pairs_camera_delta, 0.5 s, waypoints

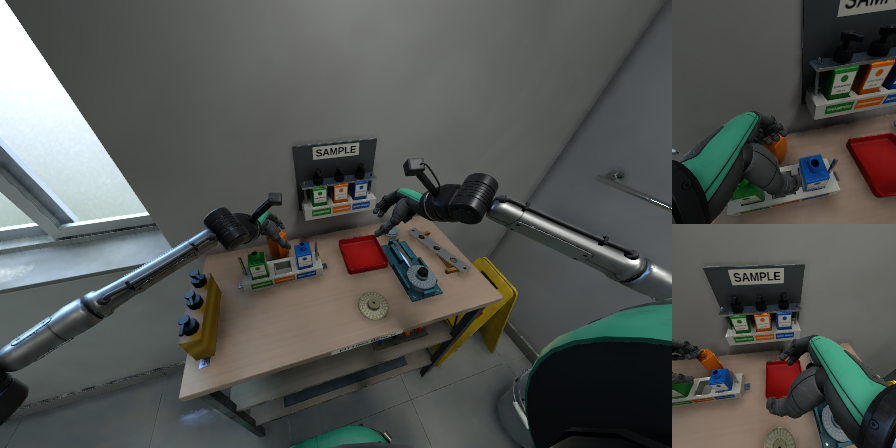R 105 -7 541, -58 56 59, 15 -64 75, 61, tips 15 8 124, 24 85 125, 6 85 125, -10 41 66, -22 39 60. L -148 33 630, 44 50 74, 41 62 -67, 64, tips 15 -7 124, 21 -86 125, 4 -86 126, -13 -87 121, -27 -89 109. Base. Camera 600, 1 -76 -65

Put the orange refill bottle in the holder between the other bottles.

R: position x=+0 y=+0 z=+0 grip=+1 thumb thumb_x=+0 thumb_y=+0 thumb_z=+0 index index_x=+0 index_y=+0 index_z=+0 middle middle_x=+0 middle_y=+0 middle_z=+0 ring ring_x=+0 ring_y=+0 ring_z=+0 little little_x=+0 little_y=+0 little_z=+0 | L: position x=-56 y=-25 z=+20 rotation rx=-0.7 ry=-26.1 rz=-22.8 grip=+1 thumb thumb_x=+0 thumb_y=+0 thumb_z=+0 index index_x=+0 index_y=+0 index_z=+0 middle middle_x=+0 middle_y=+0 middle_z=+0 ring ring_x=+0 ring_y=+0 ring_z=+0 little little_x=+0 little_y=+0 little_z=+0 | base forward=+0 left=+0 turn_left=+0.0
